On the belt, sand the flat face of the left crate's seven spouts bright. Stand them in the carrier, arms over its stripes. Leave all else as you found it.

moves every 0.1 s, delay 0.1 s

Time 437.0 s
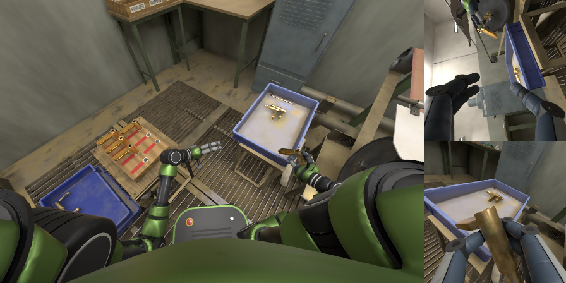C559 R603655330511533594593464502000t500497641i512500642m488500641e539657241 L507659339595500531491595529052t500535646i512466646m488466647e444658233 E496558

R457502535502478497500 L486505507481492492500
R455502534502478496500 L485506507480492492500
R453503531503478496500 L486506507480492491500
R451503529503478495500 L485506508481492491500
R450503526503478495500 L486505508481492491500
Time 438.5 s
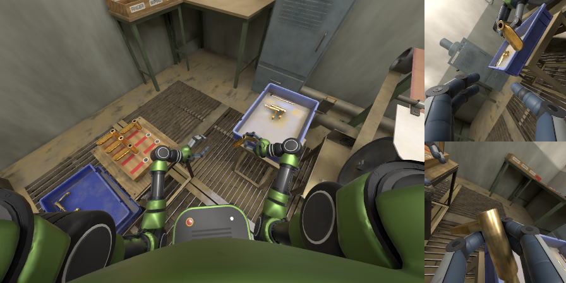C559 R543661357441529576553443563000t500497641i512499642m488499641e555658248 L490666349580505560527586456052t500535646i512466646m488466647e445658237 E496558

R445503518505479495500 L485505507481492491500
R444503521506480495500 L485505507481492491500
R444504522506481495500i500486492 L485506507481493492500
R443505523507482494500 L485505507481492492500
R442506522508483494500 L485505507481492492500
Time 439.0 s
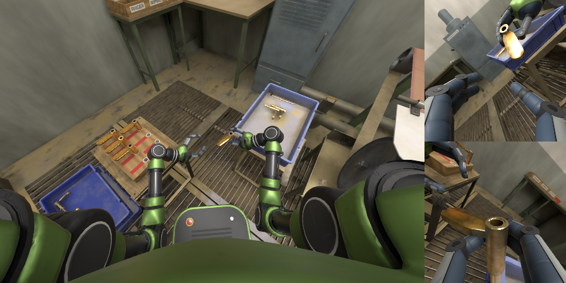C559 R521663364425528560531435569000t500497641i512499642m488499642e557658259 L484669352575512565541569440052t500535646i512466646m488466647e445658240 E496558

R442507521509484494500 L484504507481492491500
R442509518509485495500 L484504507481492491500
R448509514509487495500 L486503507483493492500
R456508510508490496500 L489503506486494494500
R471505506505493497500 L492501504491496496500
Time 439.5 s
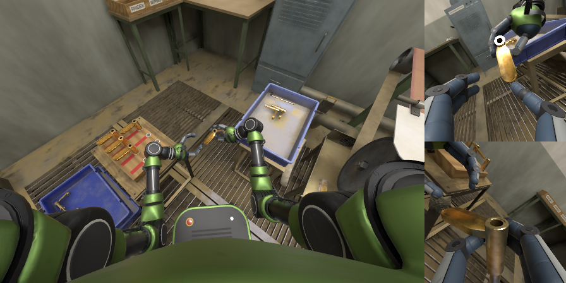C559 R500666371416527547512425565000t500497641i512499642m488499642e554655271 L478671355569521569555547431052t500535646i512466646m488466647e445658243 E496558

L496500501495498498500
hold
hold
R500498499500500499500
hold
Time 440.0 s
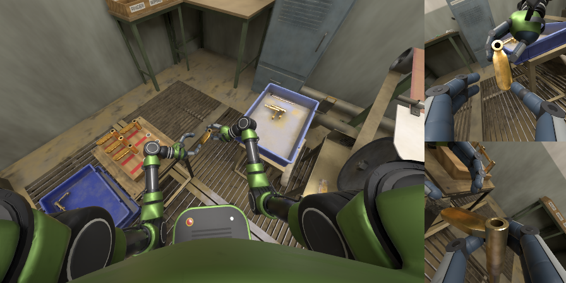C559 R494668372414527544508423563000t500497641i512499642m488499642e552654275 L477671355568524569557541429052t500535646i512466646m488466647e444658245 E496558

R500498499
hold
hold
R501499499
L501499500
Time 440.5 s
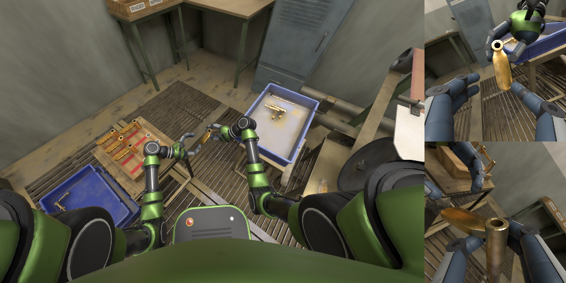C559 R494667372414528544507423563000t500497641i512499642m488499642e552654275 L477671355568524569557541429052t500535646i512466646m488466647e444658245 E496558

hold
hold
hold
hold
hold
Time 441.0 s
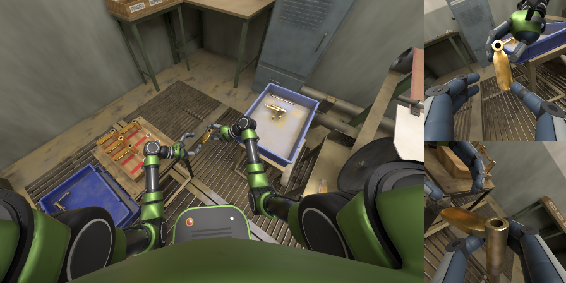C559 R494668372414528544507423563000t500497641i512499642m488499642e552654275 L477671356568524569557541429052t500535646i512466646m488466647e444658245 E496558

hold
hold
hold
hold
hold
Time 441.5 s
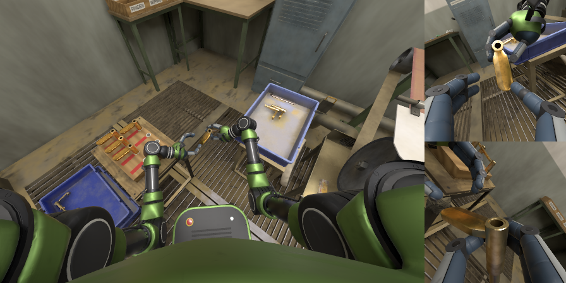C559 R494668372414528544507423563000t500497641i512499642m488499642e552654275 L477671356568524569557541429052t500535646i512466646m488466647e444658245 E496558

hold
hold
hold
hold
hold
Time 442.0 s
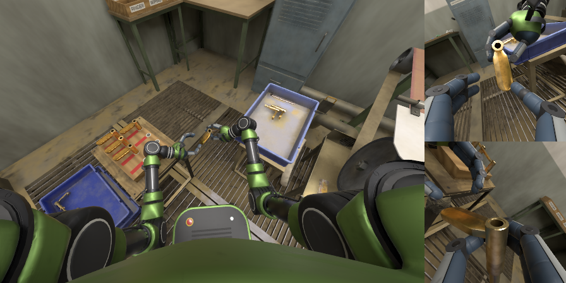C559 R494668372414528544507423563000t500497641i512499642m488499642e552654275 L477671356568524569557541429052t500535646i512466646m488466647e444658245 E496558

hold
hold
hold
hold
hold
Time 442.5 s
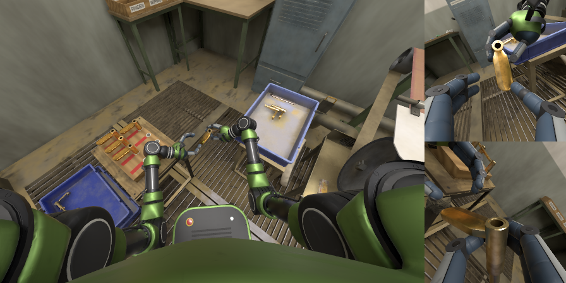C559 R494668372414528544507423563000t500497641i512499642m488499642e552654275 L477671356568524569557541429052t500535646i512466646m488466647e444658245 E496558

hold
hold
hold
hold
hold
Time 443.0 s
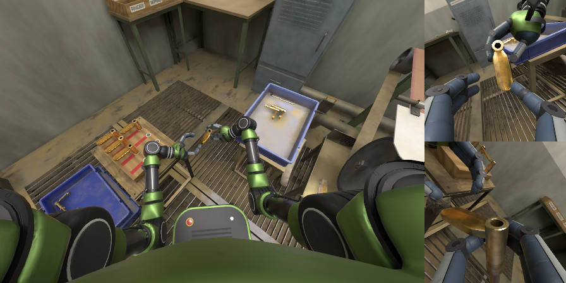C559 R494668372414528544507423563000t500497641i512499642m488499642e552654275 L477671356568524569557541429052t500535646i512466646m488466647e444658245 E496558

hold
hold
hold
hold
hold
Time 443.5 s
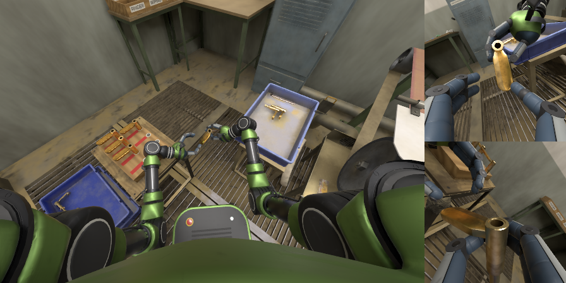C559 R494668372414528544507423563000t500497641i512499642m488499642e552654275 L477671356568524569557541429052t500535646i512466646m488466647e444658245 E496558

hold
hold
hold
hold
hold
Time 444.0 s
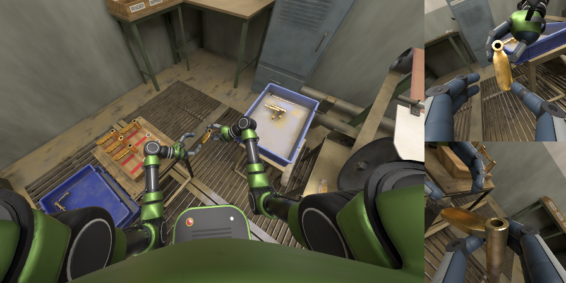C559 R494668372414528544507423563000t500497641i512499642m488499642e552654275 L477671356568524569557541429052t500535646i512466646m488466647e444658245 E496558

hold
hold
hold
hold
hold
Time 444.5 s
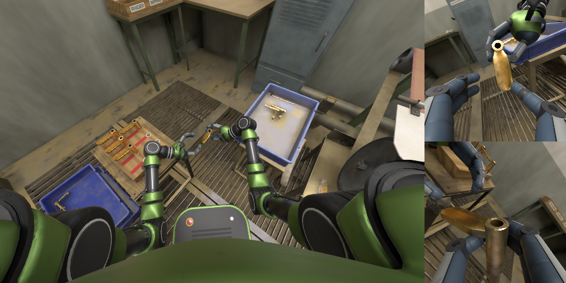C559 R494668372414528544507423563000t500497641i512499642m488499642e552654275 L477671356568524569557541429052t500535646i512466646m488466647e444658245 E496558

hold
hold
hold
hold
hold
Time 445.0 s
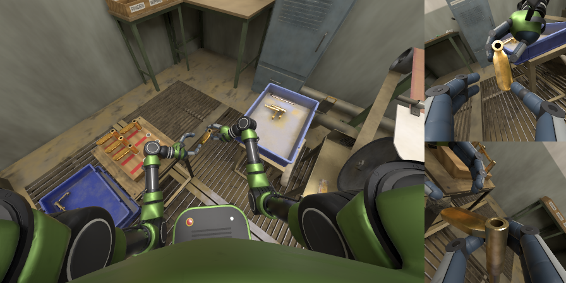C559 R494668372414528544507423563000t500497641i512499642m488499642e552654275 L477671356568524569557541429052t500535646i512466646m488466647e444658245 E496558

hold
L503498499496498501500
L506496499491495503500
L509494498486491505500
L511492498483489507500
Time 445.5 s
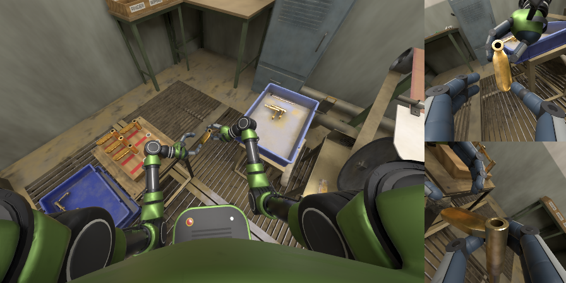C559 R494668372414528544507423563000t500497641i512499642m488499642e552654275 L478671356566528570559538429052t500535646i512466646m488466647e444658245 E496558

L512491498480488508500
L513491498479487508500
L513491498479487508500
L513491499480487507500
L513493500481488507500
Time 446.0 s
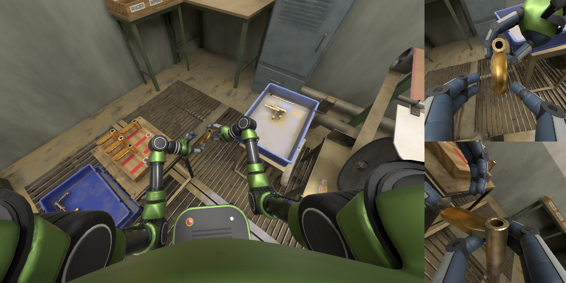C559 R494668372414528544507423563000t500497641i512499642m488499642e552654275 L482669355551552568567526431052t500535646i512466646m488466647e445658246 E496558

L513496502483490506500
L512501505488493504500
L510506508
L509510510
L507511511
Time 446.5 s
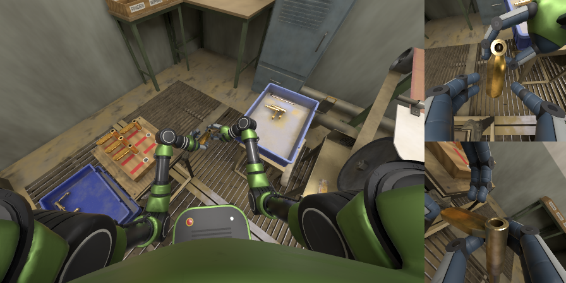C559 R494668372414528544507423563000t500497641i512499642m488499642e552654275 L486669357540567563573518434052t500535646i512466646m488466647e446657252 E496558

L506511510
L505508508
L504505505
hold
hold
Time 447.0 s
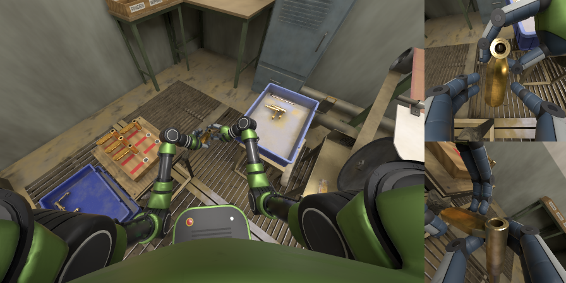C559 R494668372414528544507423563000t500497641i512499642m488499642e552654275 L489673360539567562573518434052t500535646i512466646m488466647e446657255 E496558

L500500500
hold
hold
hold
hold
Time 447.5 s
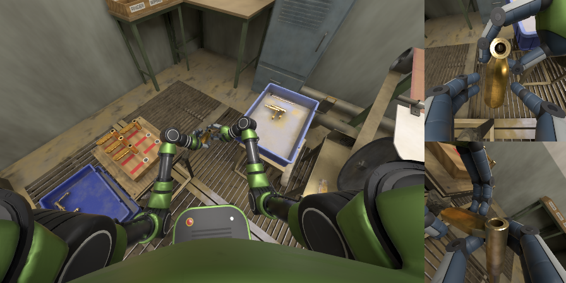C559 R494668372414528544507423563000t500497641i512499642m488499642e552654275 L489673361540567562573518434052t500535646i512466646m488466647e447657255 E496558

hold
hold
hold
hold
hold
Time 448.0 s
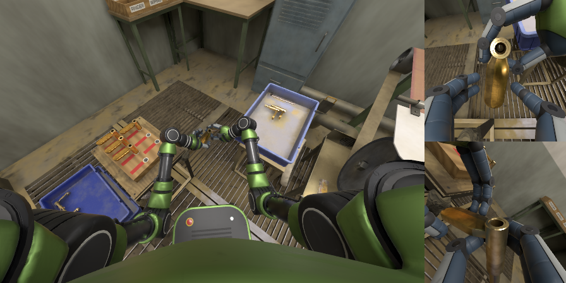C559 R494668372414528544507423563000t500497641i512499642m488499642e552654275 L489673361539567562573518434052t500535646i512466646m488466647e447657255 E496558

hold
Lt500499500m500501500
L500499499499502499500t500495500i500505500m500505500
L500499499499504498500
L500498499499505498500t500495500m500505500
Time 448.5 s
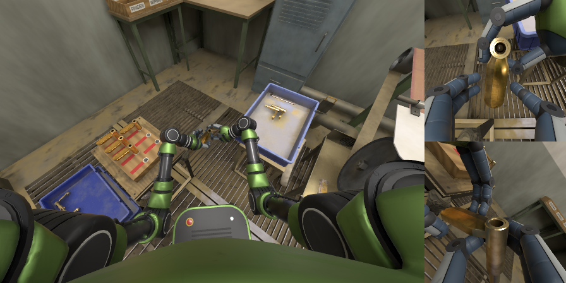C559 R494668372414528544507423563000t500497641i512499642m488499642e552654275 L489673361540567562573517434047t500532646i512468646m488468647e447657255 E496558

L499499499499505498500t500495500i500505500m500505500
Lt500495500m500505500
L500499499499502499500t500495500i500504500m500505500
Lt500495500i500504500m500505500
Lt500498500i500504500m500506500
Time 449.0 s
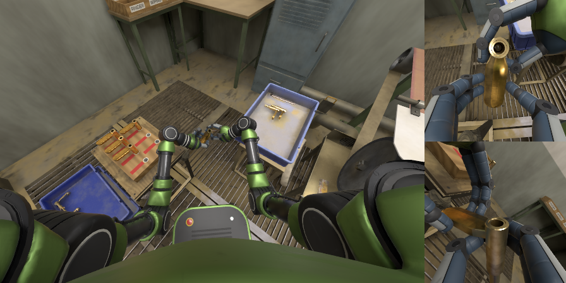C559 R494668372414528544507423563000t500497641i512499642m488499642e552654275 L489673360545567559570515430033t500525646i512474646m488475647e446657257 E496558

Li500500501m500502499
Lt500486495i500509497m500510496
Lt500474489i500518494m500519493
Lt500467483i500525490m500526490
hold
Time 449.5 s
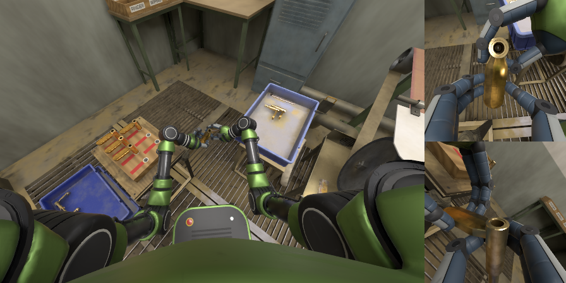C559 R494668372414528544507423563000t500497641i512499642m488499642e552654275 L489673360545567559570515430029t500522645i512476646m488477646e446657257 E496558

Lt500469485i500525490m500527489
hold
R501499500t500516490i500489494m500489494
R501501500t500506497i500496498m500496498
R502502501t500499500i500501500m500501500
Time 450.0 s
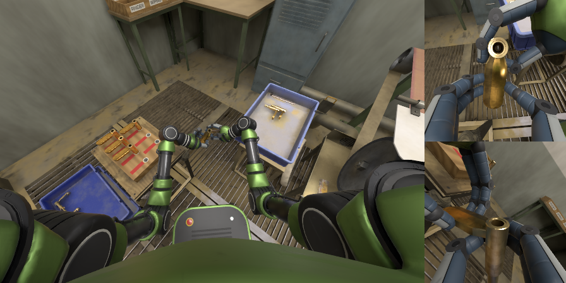C559 R494668372414528544507423563000t500496641i512499642m488499642e552654275 L489673360545567559570515430028t500522644i512476646m488476646e446657257 E496558

R503503503t500499500i500502500m500502500
R504504504t500498499i500503500m500503500
R505505504t500498499i500504500m500504500
R505505504t500485502i500517503m500517503
R505504503t500473503i500523504m500525504
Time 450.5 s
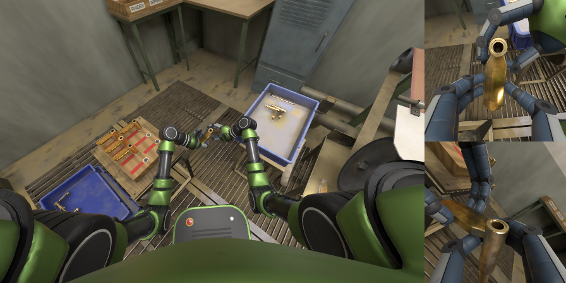C559 R495669374414528544507423563000t500490642i512503642m488504642e553654275 L489673360545568558569515430028t500522644i512476646m488476646e446657258 E496558

R504503502t500471502i500522504m500522503
R503502501t500486501i500515502
R502499500t500500501m500507501 Lt500472486i500520491m500529488
R504498498t500506500
R508497496t500506500
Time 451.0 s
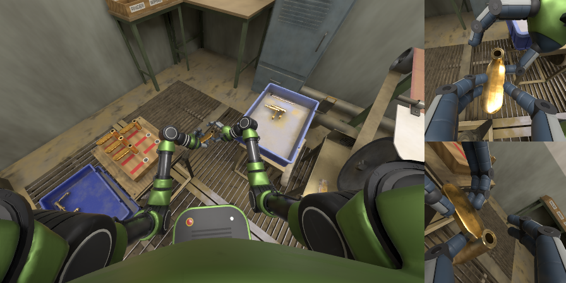C559 R496671375414528544507423563048t500464646i512529646m488529647e553654276 L489673360545568558570515430026t500521644i512479646m488476646e446657257 E496558

R515494492t500506500
R522491488t500506500
R529489484t500506500
R533488482t500507499
R531488484t500508499
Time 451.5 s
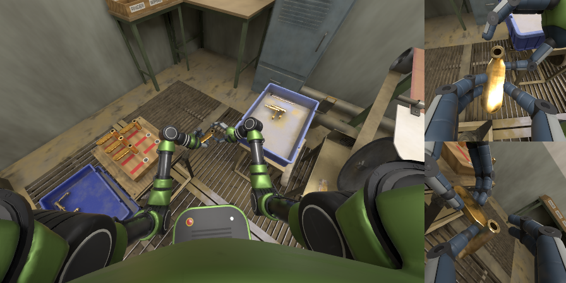C559 R503669371415528544507423563047t500465646i512529646m488529647e554655273 L489673361545567559569515430026t500520643i512479646m488475647e446657257 E496558

R525491486t500505499
R516494491t500499500 Lt500477490i500508498m500535486
Rt500497500 Lm500538484
Lt500486494i500506500m500516495
Lt500486494i500509498
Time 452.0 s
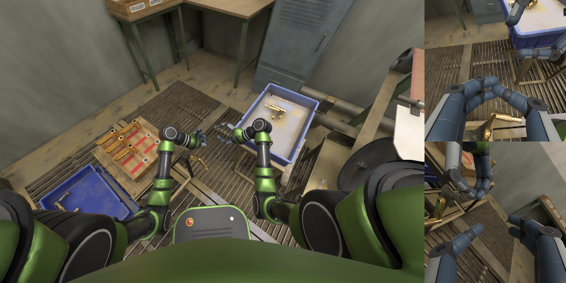C559 R511666367415528544507423563042t500470645i512529646m488529647e556656270 L489673361545567559570515430000t500502637i512496639m488498639e446657258 E496558

R500500499 Lt500510508i500493507m500492507
Lt500509508i500494506m500494506
Lt500506506i500496505m500497504
Lt500500502i500502501m500502501
Lt500496500i500504500m500504500
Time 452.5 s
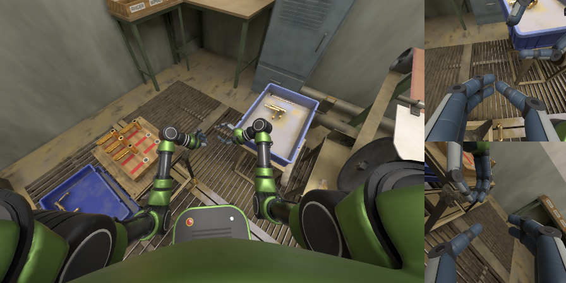C559 R511666367414528544507423563043t500469645i512529646m488529647e556656270 L489673361545567559570515430000t500509645i512491647m488492647e446657258 E496558

Lt500492496i500507497m500507497
Lt500481489i500515492m500516492
Lt500474483i500522488m500522488
Lt500481489i500515492m500516492
Lt500489495i500509496m500510496
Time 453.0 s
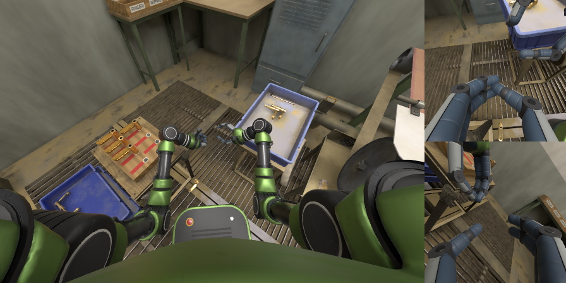C559 R511666367414528544507423563043t500469645i512529646m488529647e556656270 L489673361545567559570515430000t500500641i512499644m488499644e446657258 E496558

Lt500497499i500503499m500503499
Lt500503501i500498501m500499500
Lt500504501i500497501m500498500
Lm500498501
hold
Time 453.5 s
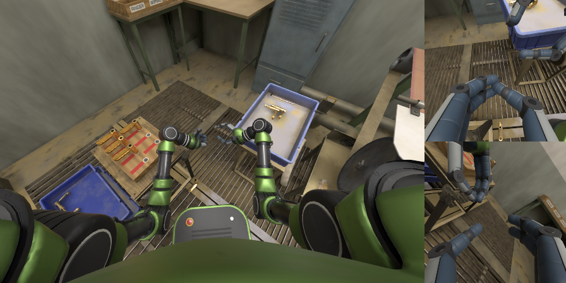C559 R511666367415528544507423563043t500469645i512529646m488529647e556656270 L489673361545567559570515430000t500503643i512496645m488497645e446657258 E496558

Lt500502501
Lm500499500
hold
hold
hold
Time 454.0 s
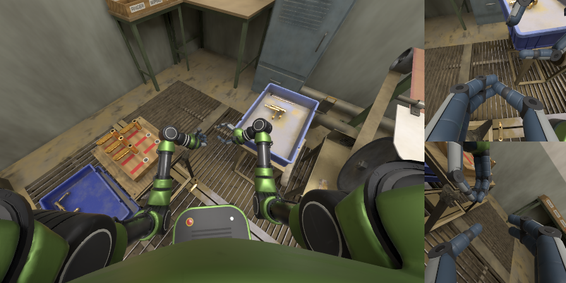C559 R511666367414528544507423563043t500469645i512529646m488529647e556656270 L489673361545567559570515430000t500504643i512495646m488496646e446657258 E496558

hold
hold
hold
hold
hold
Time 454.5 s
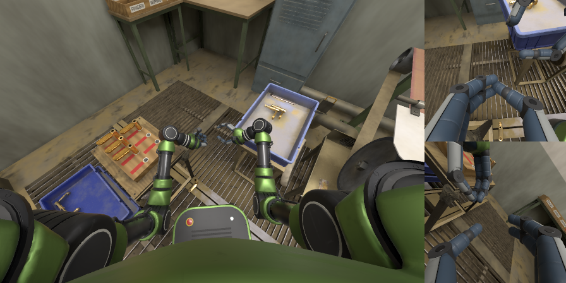C559 R511666367415528544507423563043t500469645i512529646m488529647e556656270 L489673361545567559570515430000t500504643i512495646m488496646e446657258 E496558

hold
Li500500501
Li500501500
hold
hold
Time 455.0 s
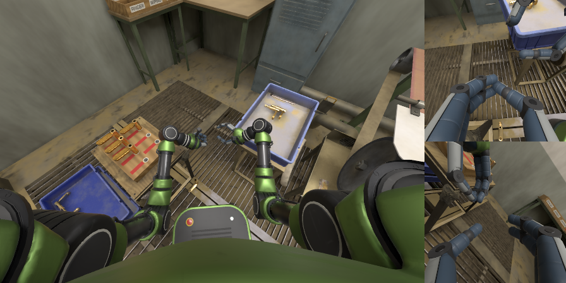C559 R511666367414528544507423563043t500469645i512529646m488529647e556656270 L489673361545567559570515430000t500504643i512495646m488496646e446657258 E496558

hold
hold
hold
hold
hold
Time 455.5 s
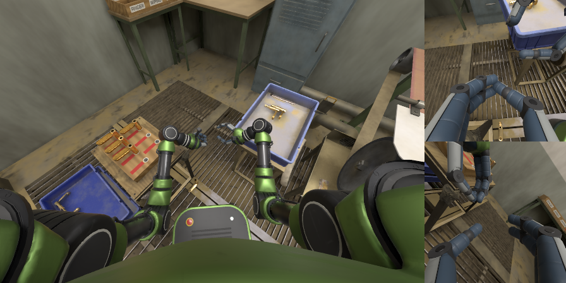C559 R511666367414528544507423563043t500469645i512529646m488529647e556656270 L489673361545567559570515430000t500504643i512496646m488496646e446657258 E496558

hold
hold
hold
Li500501500
hold
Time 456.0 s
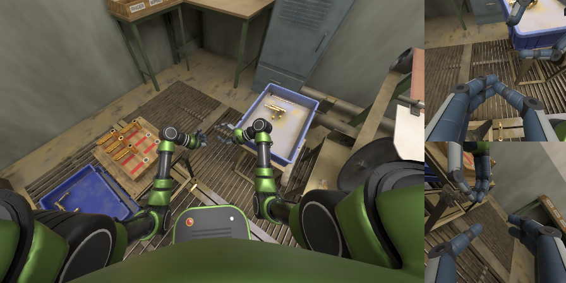C559 R511666367414528544507423563043t500469645i512529646m488529647e556656270 L489673361545567559570515430000t500504643i512496646m488496646e446657258 E496558

Lt500500501m500501500
hold
hold
hold
hold
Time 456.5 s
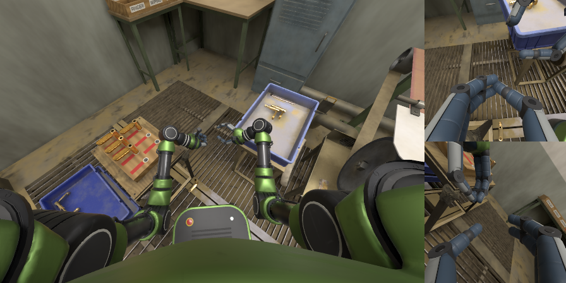C559 R511666367415528544507423563043t500469645i512529646m488529647e556656270 L489673361545567559570515430000t500504644i512496646m488496646e446657258 E496558

hold
hold
hold
hold
hold
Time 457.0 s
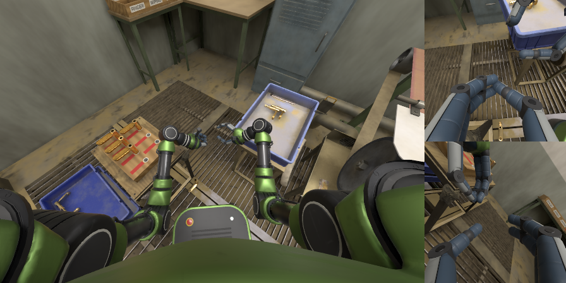C559 R511666367415528544507423563043t500469645i512529646m488529647e556656270 L489673361545567559570515430000t500504644i512496646m488496646e446657258 E496558

hold
Lt500499500m500502499
Lm500501500
hold
hold
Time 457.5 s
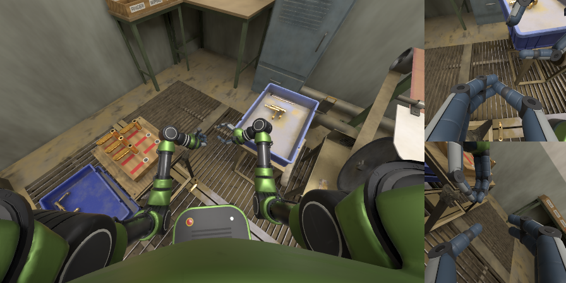C559 R511666367414528544507423563043t500469645i512529646m488529647e556656270 L489673361545567559570515430000t500504644i512496646m488496646e446657258 E496558

Li500502499m500502499
hold
hold
hold
hold
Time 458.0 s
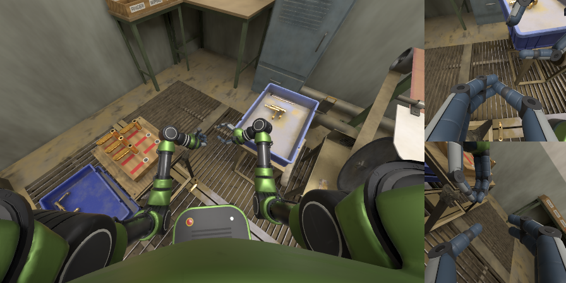C559 R511666367415528544507423563043t500469645i512529646m488529647e556656270 L489673361545567559570515430000t500504644i512496646m488496646e446657258 E496558

hold
hold
hold
hold
hold
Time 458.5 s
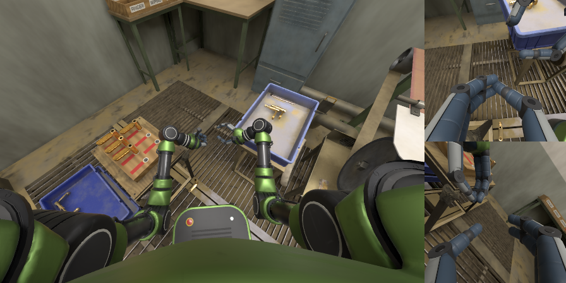C559 R511666367415528544507423563043t500469645i512529646m488529647e556656270 L489673361545567559570515430000t500504644i512496646m488496646e446657258 E496558

hold
hold
hold
hold
hold
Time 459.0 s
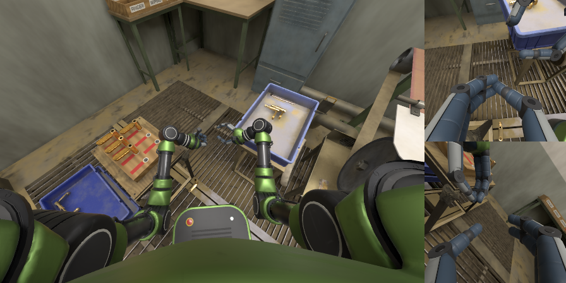C559 R511666367415528544507423563043t500469645i512529646m488529647e556656270 L489673361545567559570515430000t500504644i512496646m488496646e446657258 E496558

hold
hold
hold
hold
hold
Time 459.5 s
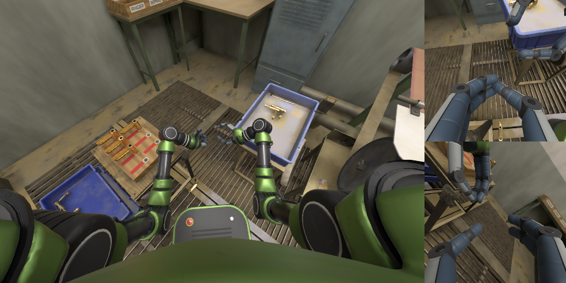C559 R511666367415528544507423563043t500469645i512529646m488529647e556656270 L489673361545567559570515430000t500504644i512496646m488496646e446657258 E496558

hold
hold
hold
hold
hold
